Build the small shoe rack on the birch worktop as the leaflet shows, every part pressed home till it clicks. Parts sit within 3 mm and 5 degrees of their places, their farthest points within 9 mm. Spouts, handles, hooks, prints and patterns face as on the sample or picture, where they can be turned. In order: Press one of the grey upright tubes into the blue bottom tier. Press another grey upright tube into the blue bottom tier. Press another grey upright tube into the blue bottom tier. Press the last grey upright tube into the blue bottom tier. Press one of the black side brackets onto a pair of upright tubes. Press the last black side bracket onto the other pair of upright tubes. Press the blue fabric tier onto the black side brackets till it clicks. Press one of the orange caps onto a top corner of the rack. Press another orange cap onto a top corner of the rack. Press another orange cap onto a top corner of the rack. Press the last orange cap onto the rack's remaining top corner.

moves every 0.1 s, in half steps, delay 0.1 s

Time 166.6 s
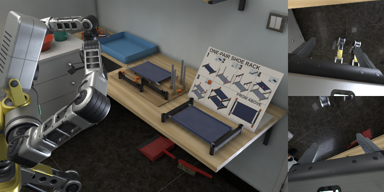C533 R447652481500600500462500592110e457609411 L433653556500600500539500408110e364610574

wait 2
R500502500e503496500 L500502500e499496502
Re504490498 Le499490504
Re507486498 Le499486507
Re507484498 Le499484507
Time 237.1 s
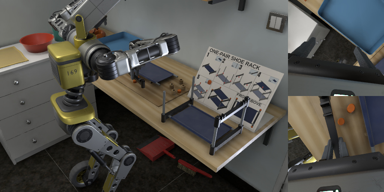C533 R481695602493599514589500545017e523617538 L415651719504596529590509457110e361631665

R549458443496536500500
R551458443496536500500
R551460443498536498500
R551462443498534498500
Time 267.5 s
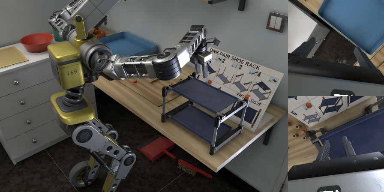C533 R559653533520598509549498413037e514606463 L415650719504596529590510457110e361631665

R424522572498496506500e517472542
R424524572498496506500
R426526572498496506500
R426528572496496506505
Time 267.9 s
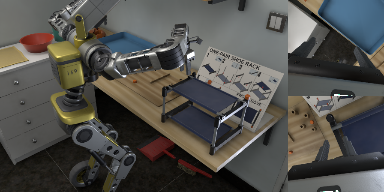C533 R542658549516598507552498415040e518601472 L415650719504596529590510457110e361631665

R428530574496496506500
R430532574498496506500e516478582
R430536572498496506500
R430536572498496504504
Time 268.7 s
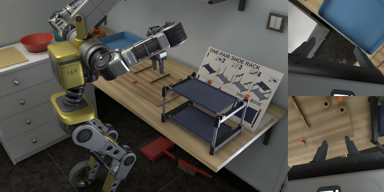C533 R511674581509600502557497418049e524595511 L415650719504596529590510457110e361631665

R434544572500496504500
R436544570500496504503
R438546571498496504500
R438548571498496506500
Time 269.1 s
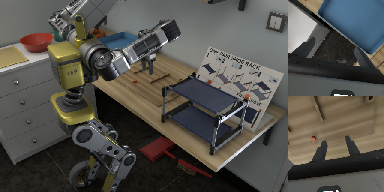C533 R497684597505600501559498419052e521600532 L415650719504596529590510457110e361631665

R438550569500496506500
R442550563500496504500
R455542549
R467532535500498502500
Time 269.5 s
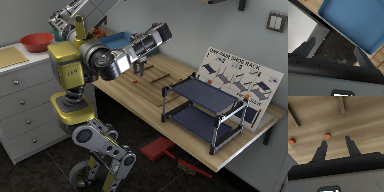C533 R484695611502600500562499421052e514609551 L415650719504596529590510457110e361631665

R479524524
R486520516502498502500
R492512508
hold
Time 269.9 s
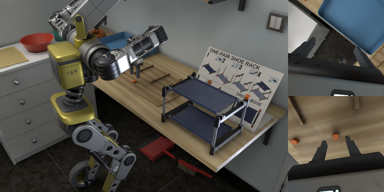C533 R480700616500600500563500422052e510615557 L415650719504596529590510457110e361631665

hold
R502512498
R502526500
R500536500
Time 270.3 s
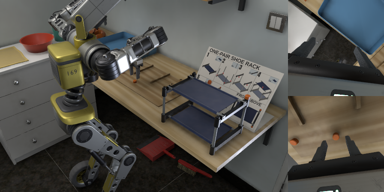C533 R480702616500600500563500422052e510616558 L415650719504596529590510457110e361631665

R500540500
R500534500
R500524500
R500512500500500500500
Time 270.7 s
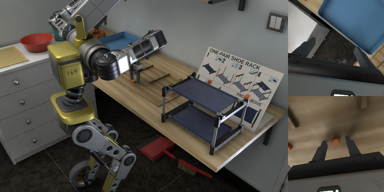C533 R480710616500600500563500422052e509620559 L415650719504596529590510457110e361631665

hold
hold
R500498500500500500460
R500498500500500500460
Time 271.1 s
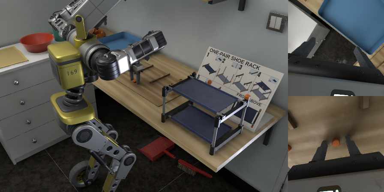C533 R480710616500600500563500422052e509621559 L415650719504596529590510457110e361631665

R500500500500500500460
R500500500500500500479
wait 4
R500488500
R502472496
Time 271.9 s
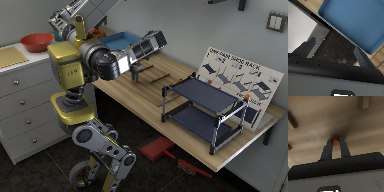C533 R480710616500600500563500422021e509621559 L415650719504596529590510457110e361631665

R512454480e515456476
R525442461502500500500e527442457
R537436445504500500500e540444435
R546436435504500498500
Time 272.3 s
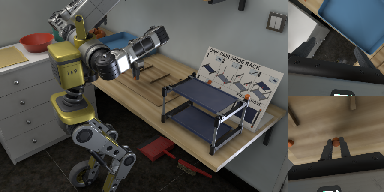C533 R482701612500600501563501422021e512613554 L415650720504596529590509457110e361631665

R550440431502500498500
R550444431502500498500
R552446429502500498500
R556448427502498498500
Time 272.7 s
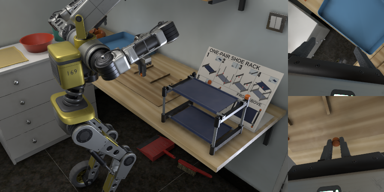C533 R493688597502600505563502422021e521602535 L415651719504596529590509457110e361631665

R556452425500498496500
R556454425500500496500
R558456425
R558458423500500498500e494490400
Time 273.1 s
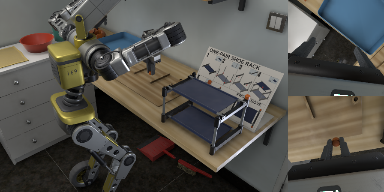C533 R505676581504600506563502423021e524597513 L415651719504596529590509457110e361631665

R558462423498500496500
R558464421498500496500
R560466419498500496500
R560468419496500496500
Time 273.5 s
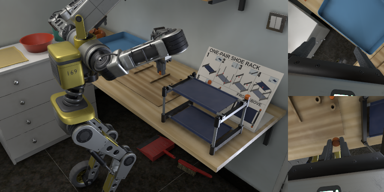C533 R518668563506600506563501423021e523597490 L415651720504596529590509457110e361631665

R558470419
R558472419496500498500e472520423
R560474415
R558476415496500500500
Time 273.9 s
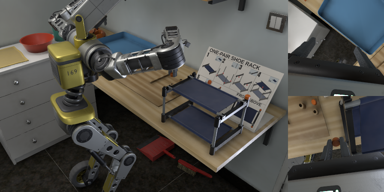C533 R531661545508600505564499423021e517602471 L415650719504596529590509457110e361631665

R556478413494500500500
R556480413
R554484411496500500500
R552486409496500502500
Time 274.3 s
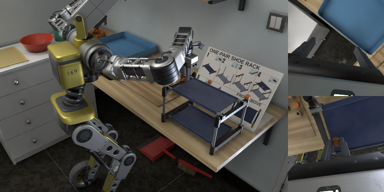C533 R543656526508600503564497423021e511609459 L415650719504596529590509457110e361631665

R550488409496500502500
R548490409496500502500e479518475
R546494407
R544496405498500502500
